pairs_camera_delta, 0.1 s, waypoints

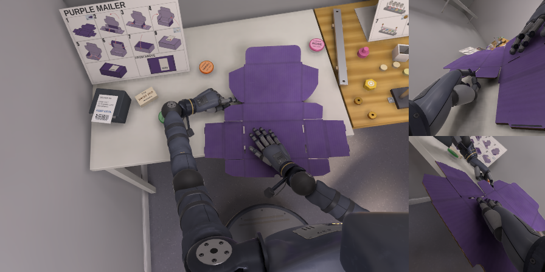R 228 79 1012, -5 10 99, -47 -88 6, 31, tips 55 104 74, 27 145 95, 5 156 96, -18 146 95, -40 124 84. L 77 -118 1064, 60 6 80, -71 50 50, 0, tips 32 -78 94, 29 -109 121, 5 -41 64, -10 -38 59, -22 -37 55. Base. Camera 1772, -8 -34 -94

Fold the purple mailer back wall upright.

R: position x=+1 y=+4 z=+8 rotation rx=-1.8 ry=+0.9 rz=-0.3 grip=-3 thumb thumb_x=+1 thumb_y=+0 thumb_z=+0 index index_x=+0 index_y=-6 index_z=+7 middle middle_x=-1 middle_y=-2 middle_z=+5 ring ring_x=+1 ring_y=-4 ring_z=+5 little little_x=+0 little_y=+0 little_z=+1 | L: position x=+0 y=-1 z=+0 rotation rx=-0.2 ry=-0.3 rz=+0.0 thumb thumb_x=+0 thumb_y=-1 thumb_z=-1 index index_x=-1 index_y=-1 index_z=+0 middle middle_x=+0 middle_y=+0 middle_z=+0 ring ring_x=+0 ring_y=+1 ring_z=+0 little little_x=+0 little_y=+0 little_z=+1 | base forward=+0 left=+0 turn_left=+0.1
